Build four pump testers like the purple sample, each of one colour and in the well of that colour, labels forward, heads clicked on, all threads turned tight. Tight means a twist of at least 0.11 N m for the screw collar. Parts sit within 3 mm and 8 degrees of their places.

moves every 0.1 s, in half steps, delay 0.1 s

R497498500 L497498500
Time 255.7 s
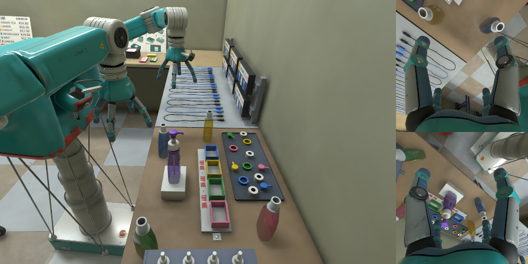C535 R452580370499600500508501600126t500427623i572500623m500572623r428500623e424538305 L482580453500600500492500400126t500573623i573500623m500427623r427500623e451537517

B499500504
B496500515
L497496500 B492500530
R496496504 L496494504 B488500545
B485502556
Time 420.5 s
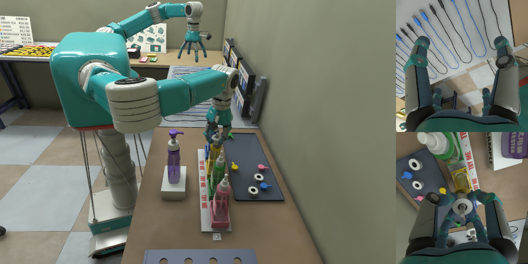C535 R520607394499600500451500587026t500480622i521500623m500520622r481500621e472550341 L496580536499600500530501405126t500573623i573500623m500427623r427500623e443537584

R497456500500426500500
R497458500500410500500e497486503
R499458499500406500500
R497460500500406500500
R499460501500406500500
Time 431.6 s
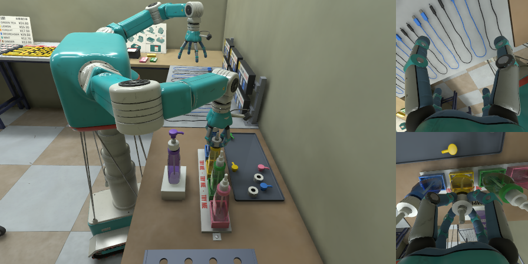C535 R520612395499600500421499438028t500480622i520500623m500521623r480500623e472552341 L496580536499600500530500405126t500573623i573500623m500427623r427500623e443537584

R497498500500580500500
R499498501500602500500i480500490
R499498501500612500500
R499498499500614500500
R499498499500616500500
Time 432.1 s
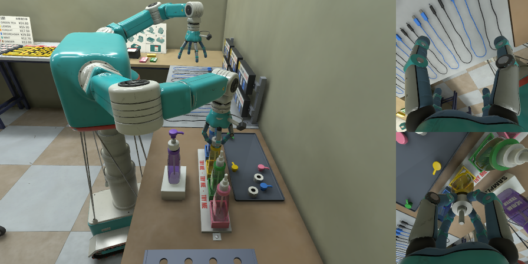C535 R520612395499600500403499526028t500480622i520500623m500521623r480500623e472552341 L496580536499600500530500405126t500573623i573500623m500427623r427500623e443537584

R499498499500616500500
R497498500500614500500
R497498500500614500500
R499498499500616500500
R500498500500618500500e501494501
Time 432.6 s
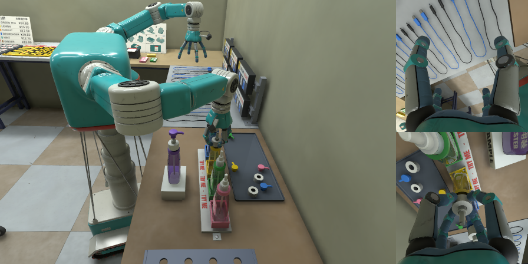C535 R520612395499600500478500598028t500480622i520500623m500521623r480500623e472552341 L496580536499600500530500405126t500573623i573500623m500427623r427500623e443537584

R499498501500616500500
R499496501500616500500
R499498499500616500500
R499498499500616500500
R497498500501616499500
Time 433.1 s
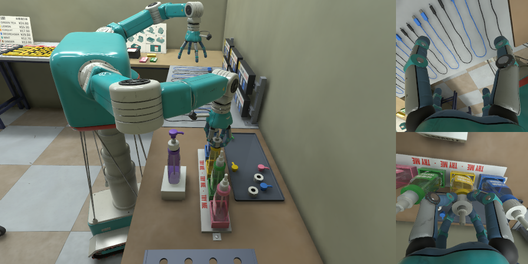C535 R520613395499600500577501564028t500480622i520500623m500521623r480500623e473551341 L496580536499600500530501405126t500573623i573500623m500427623r427500623e443537584

R497496500501616499500
R499496499500616500500
R500498500500616500500e501496501
R500498500500616500500
R497498500500616500500
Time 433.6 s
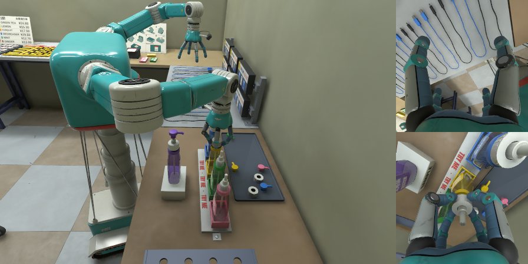C535 R520613395499600500592501461028t500480622i520500623m500521623r480500623e473551341 L496580536499600500530500405126t500573623i573500623m500427623r427500623e443537584

R497498500500616500500
R499498499500614500500
R499498499500616500500
R497498500499616499500
R497498500499608499500e499492501
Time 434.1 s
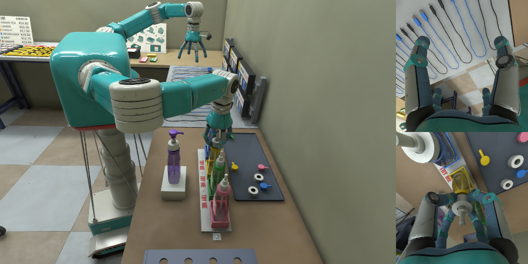C535 R520613395499600500508500400028t500480622i520500623m500521623r480500623e473551341 L496580536499600500530500405126t500573623i573500623m500427623r427500623e443537584

R499498499501594499500
R499498499501566499500
R499498499500530500500
hold
R499498501
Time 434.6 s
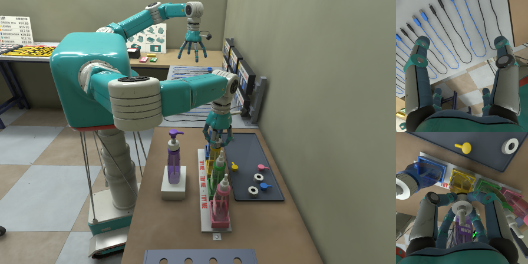C535 R520613395499600500460500409028t500480622i520500623m500521623r480500623e472550341 L496580536499600500530500405126t500573623i573500623m500427623r427500623e443537584

hold
Rt500507497i489500496m500490496r511500496
Rt500501500i499500500m500499500r501500500
Rt500498500i501500500m500501500r499500500
Rt500497500i502500500m500503500r497500500
R499498499t500496499i503500499m500503499r497500499
Rt500497500i504500500m500504500r496500500
Ri504500500m500502500r496500500
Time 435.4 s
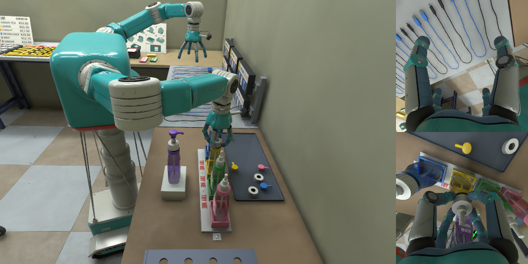C535 R520613395499600500460499408035t500476622i524500623m500524623r476500623e473550341 L496580536499600500530500405126t500573623i573500623m500427623r427500623e443537584

Rt500498500m500502500
R499496499500484500500t500498500m500501500
R497496500500454500500
R499498501500426500500
R500498500500406500500
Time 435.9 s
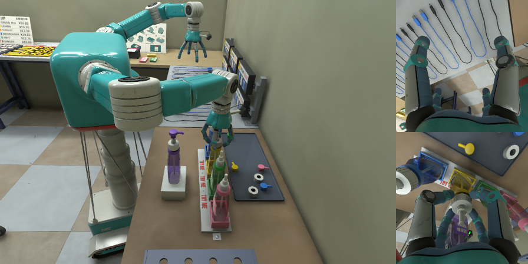C535 R520613395499600500482500402040t500473623i527500623m500526623r473500623e473550341 L496580536499600500530500405126t500573623i573500623m500427623r427500623e443537584

R499498499500396500500
R499496499500392500500
R499496499500392500500
R497498500500394500500
R499498501500392500500
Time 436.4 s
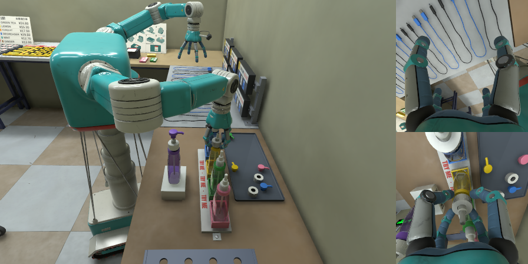C535 R520613395499600500572501431040t500473623i527500623m500526623r473500623e472551341 L496580536499600500530500405126t500573623i573500623m500427623r427500623e443537584

R500496500500392500500e501498501
R499496499500392500500
R499496499500392500500
R497498500500400500500
R499498501500414500500
